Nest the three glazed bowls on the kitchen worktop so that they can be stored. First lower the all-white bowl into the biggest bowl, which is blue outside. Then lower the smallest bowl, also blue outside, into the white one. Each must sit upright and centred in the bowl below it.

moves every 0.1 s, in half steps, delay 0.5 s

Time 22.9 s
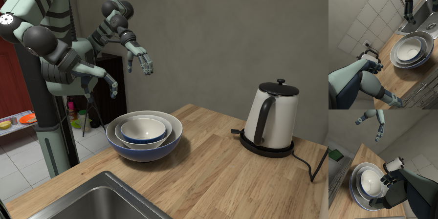C526 R452555390513599503593487535055t512505605i518572606m503572605r489573602e417477426 L475554448506600493424509564081t512511603i518411604m504411605r489410602e450500533

hold
Ri500502499
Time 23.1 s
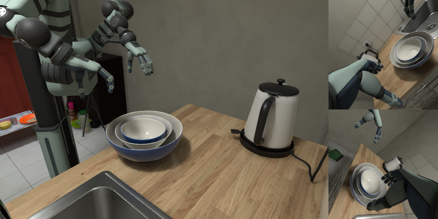C526 R450552390513599502594487533070t512497605i518580606m503579605r489580602e416476429 L475554448506600493424509564081t512511603i518411604m504411605r489410602e450501533

hold
hold
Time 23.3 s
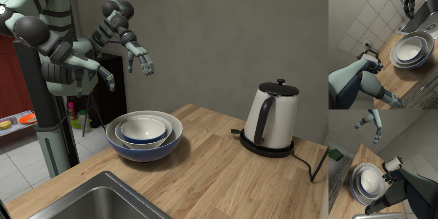C526 R449552390512599502594488533081t512491604i518587605m503587606r489586602e416476429 L475554448506600493424509564081t512511603i518411604m504411605r489410602e450501533

hold
hold
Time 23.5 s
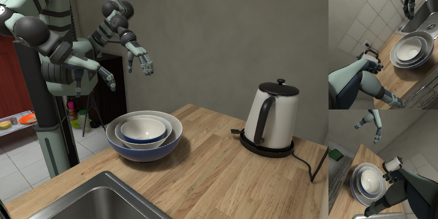C526 R449552390512599502594488533081t512490603i518587605m503589605r489589602e416476429 L475554448506600493424509564081t512511603i518411604m504411605r489410602e450501533

hold
hold
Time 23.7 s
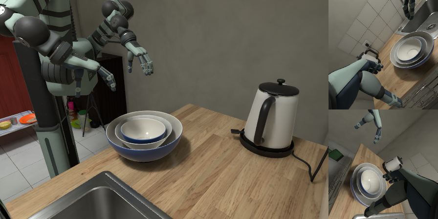C526 R449552390512599502594488533081t512489603i518587605m503589605r489590602e416476429 L475554448506600493424509564081t512511603i518411604m504411605r489410602e450501533

hold
hold
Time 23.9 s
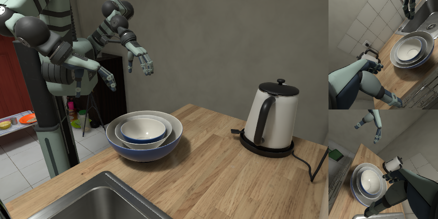C526 R449552390512599502594488533081t512489603i518586605m503589605r489590602e416476429 L475554448506600493424509564081t512511603i518411604m504411605r489410602e450501533

hold
hold
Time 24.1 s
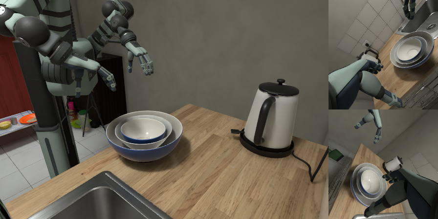C526 R449552390512599502594488533081t512489603i518586605m503589605r489590602e416476429 L475554448506600493424509564081t512511603i518411604m504411605r489410602e450501533

done
